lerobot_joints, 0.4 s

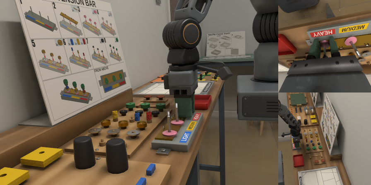R joints -49 26 123 0 31 50, 303 280 24, -1 -1 -100, 2 100 -1, 29. Torso joints 483. Camera 182 906 202, 36 -91 -19, -93 -35 -8
{"j1.pos": -49.0, "j2.pos": 26.2, "j3.pos": 123.2, "j4.pos": 0.0, "j5.pos": 31.1, "j6.pos": 50.0, "grip.pos": 31, "t1.pos": 483.2}

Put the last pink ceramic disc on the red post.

{"j1.pos": -49.0, "j2.pos": 26.2, "j3.pos": 123.2, "j4.pos": 0.0, "j5.pos": 31.0, "j6.pos": 50.1, "grip.pos": 47, "t1.pos": 483.1}
